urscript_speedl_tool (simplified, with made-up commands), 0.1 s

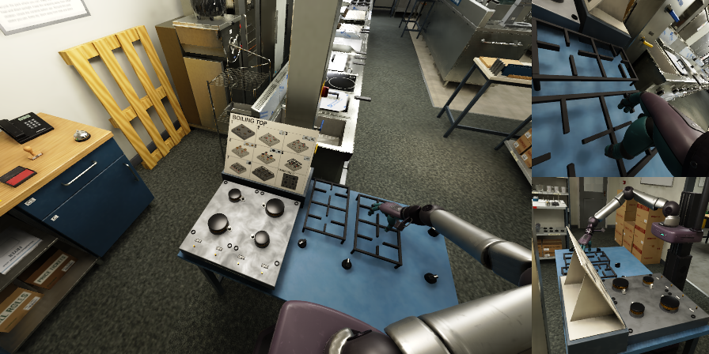R 503 811 456, 0 100 0, -42 0 91, 75, tips 15 3 125, 24 93 126, 6 94 125, -10 40 66, -21 39 60. Base. Camera 886, 0 75 66, 100 0 0

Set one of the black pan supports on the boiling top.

speedl(in_tool([0.004, 0.004, 0.063, 0.00, 0.00, 0.00]), a=5)
rq_move(104)
set_thumb([0.001, 0.049, 0.001])
set_index([0.000, -0.051, 0.002])
set_middle([0.000, -0.047, 0.003])
set_ring([0.000, 0.000, 0.000])
set_little([0.000, 0.000, 0.000])
set_base([0.000, 0.000, 0.00])
